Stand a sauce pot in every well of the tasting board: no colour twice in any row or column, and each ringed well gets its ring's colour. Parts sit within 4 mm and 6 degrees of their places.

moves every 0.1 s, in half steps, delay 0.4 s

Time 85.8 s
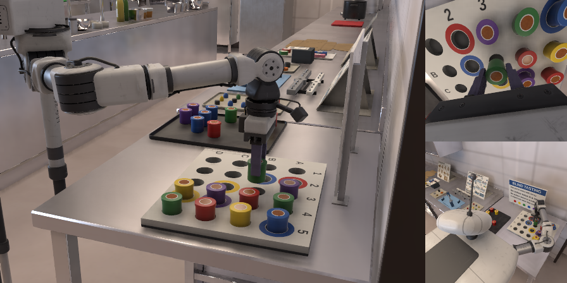C520 R525607487500600500470500405041e437557469

R500516500
R500532500
R500538500
R500534500500500500515
R500522500e502518500
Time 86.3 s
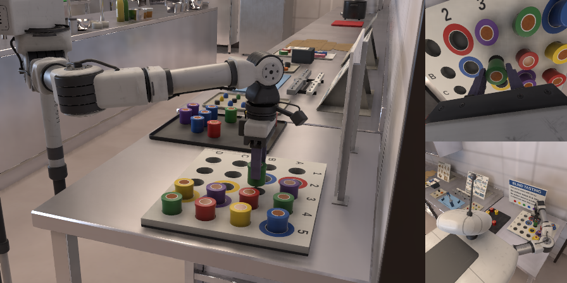C520 R525608487500600500469500405041e437558469

hold
hold
hold
hold
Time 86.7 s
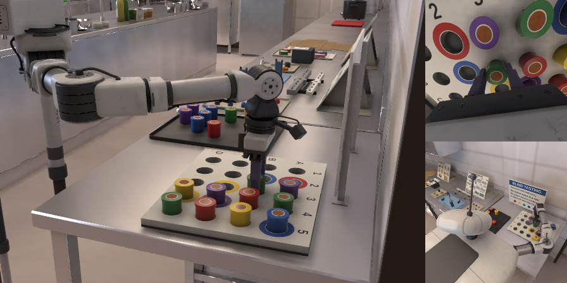C520 R525615487500600500469500405041e437562468

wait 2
R500476502
R501454506
R505450533
R510460561
